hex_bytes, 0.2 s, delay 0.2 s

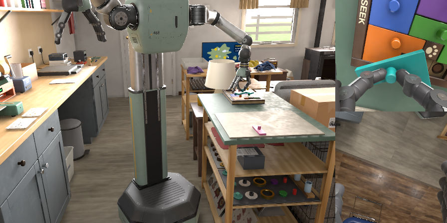R -298 70 975, 0 100 0, 86 0 50, 126, tips 0 -75 145, 23 74 147, 0 74 147, -23 74 147. L 493 483 1813, 0 100 -1, 97 1 23, 10, tips 0 15 145, 23 -84 143, 0 -13 146, -23 -78 145. Base. Camera 1365, -1 33 94, 100 2 0

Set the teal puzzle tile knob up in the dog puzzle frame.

8047FE800800800800000800800800800800800800800800800800800A748B77FD7F97F3474FFF800800800800800800800800800800800800800800800
